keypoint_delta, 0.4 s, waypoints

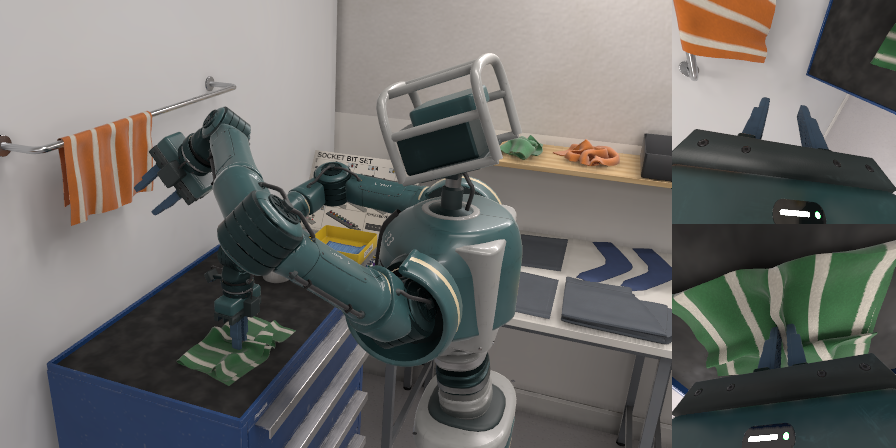R -194 799 1285, 0 100 0, 45 0 89, 10. L -314 407 1120, -70 65 29, 60 76 -25, 40. Base. Camera 973, 1 37 93, 100 -2 0

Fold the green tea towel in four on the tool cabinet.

R500502500497500491506500508 L499500500 B500500500
